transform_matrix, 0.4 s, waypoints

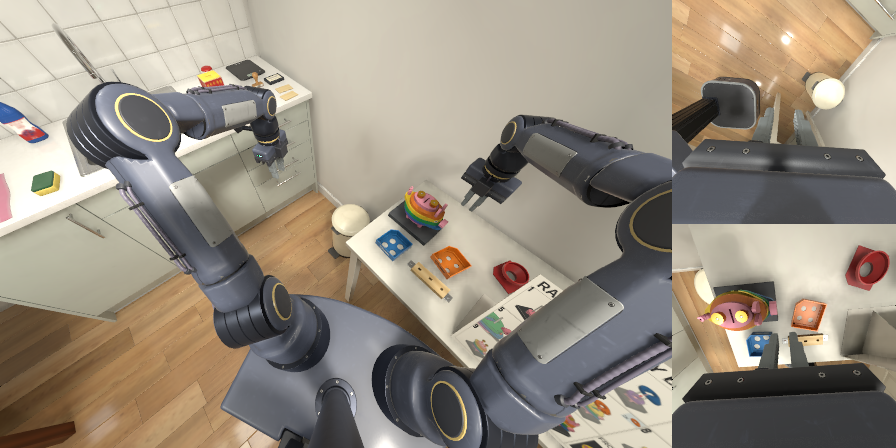R 530 -183 247, 0 0 -100, -47 -88 -1, 15. L 469 400 219, 0 0 -100, 100 0 0, 29. Base. Camera 37 26 749, 49 20 -85, 37 -93 0
right matrix: 0.882 -0.471 0.003 0.530 -0.471 -0.882 0.005 -0.183 0.000 -0.005 -1.000 0.247; gripper: 0.015
left matrix: 0.000 1.000 -0.003 0.469 1.000 0.000 -0.002 0.400 -0.002 -0.003 -1.000 0.219; gripper: 0.029
base: 0.000 0.000 0.000

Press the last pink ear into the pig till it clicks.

right matrix: 0.882 -0.471 -0.001 0.517 -0.471 -0.882 0.004 -0.204 -0.002 -0.003 -1.000 0.257
